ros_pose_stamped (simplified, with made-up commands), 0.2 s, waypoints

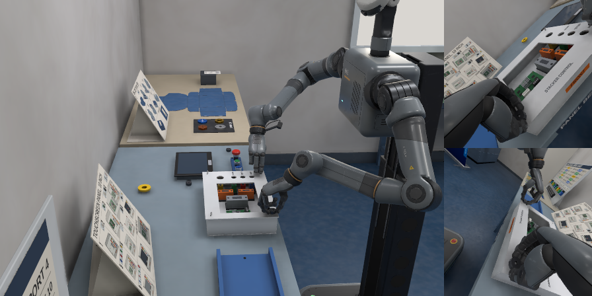R 412 -158 93, 0 -1 -100, 21 98 -1, 16, tips 16 30 123, 25 65 124, 6 60 124, -13 40 59. L 410 153 93, -1 0 -100, -98 22 1, 16, tips 17 -30 123, 25 -64 124, 6 -62 124, -13 -40 62. Base. Camera 685 1497 928, -7 -91 -41, -100 7 1
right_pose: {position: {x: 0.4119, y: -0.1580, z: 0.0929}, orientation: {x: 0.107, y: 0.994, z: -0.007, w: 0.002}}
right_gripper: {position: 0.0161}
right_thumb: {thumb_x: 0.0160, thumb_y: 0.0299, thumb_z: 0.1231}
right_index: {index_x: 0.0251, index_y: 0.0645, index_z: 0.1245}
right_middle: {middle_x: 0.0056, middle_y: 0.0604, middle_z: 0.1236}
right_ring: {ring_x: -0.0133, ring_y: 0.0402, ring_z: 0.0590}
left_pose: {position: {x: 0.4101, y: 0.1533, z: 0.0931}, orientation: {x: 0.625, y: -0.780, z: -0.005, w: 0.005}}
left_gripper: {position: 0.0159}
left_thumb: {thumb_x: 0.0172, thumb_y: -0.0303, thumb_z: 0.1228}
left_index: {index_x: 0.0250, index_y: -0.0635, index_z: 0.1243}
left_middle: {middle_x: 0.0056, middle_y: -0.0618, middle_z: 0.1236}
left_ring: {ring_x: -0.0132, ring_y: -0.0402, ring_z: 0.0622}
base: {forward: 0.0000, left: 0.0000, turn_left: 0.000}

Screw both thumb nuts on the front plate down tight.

right_pose: {position: {x: 0.4120, y: -0.1561, z: 0.0928}, orientation: {x: 0.313, y: 0.950, z: -0.002, w: 0.005}}
right_gripper: {position: 0.0016}
right_thumb: {thumb_x: 0.0185, thumb_y: 0.0408, thumb_z: 0.1200}
right_index: {index_x: 0.0243, index_y: 0.0572, index_z: 0.1226}
right_middle: {middle_x: 0.0056, middle_y: 0.0576, middle_z: 0.1225}
right_ring: {ring_x: -0.0132, ring_y: 0.0401, ring_z: 0.0588}
left_pose: {position: {x: 0.4112, y: 0.1524, z: 0.0938}, orientation: {x: 0.446, y: -0.895, z: -0.001, w: 0.008}}
left_gripper: {position: 0.0010}
left_thumb: {thumb_x: 0.0175, thumb_y: -0.0405, thumb_z: 0.1199}
left_index: {index_x: 0.0246, index_y: -0.0573, index_z: 0.1226}
left_middle: {middle_x: 0.0056, middle_y: -0.0579, middle_z: 0.1221}
left_ring: {ring_x: -0.0132, ring_y: -0.0402, ring_z: 0.0603}
base: {forward: -0.0001, left: 0.0000, turn_left: 0.000}
